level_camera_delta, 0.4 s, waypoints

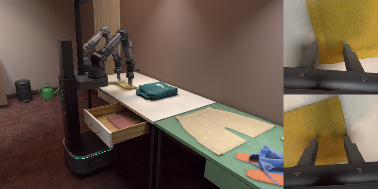R -107 661 2178, 0 100 -1, 38 -1 -92, 48. L -241 651 2338, 5 100 6, 35 4 -94, 46. Base. Camera 1491, 1 33 94, 100 -2 0

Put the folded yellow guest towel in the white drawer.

R499504501500482500503 L515513510493477504504 B500500500
